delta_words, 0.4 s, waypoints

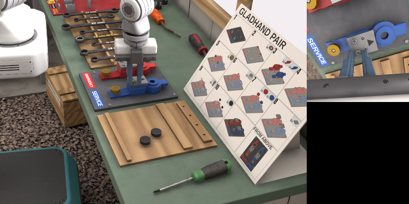R -14 707 1127, 1 100 0, 99 -1 12, 14. Base. Camera 775, 3 57 82, 100 -5 0

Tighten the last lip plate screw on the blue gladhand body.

R right 5 away 3 ccw 57 B500500500
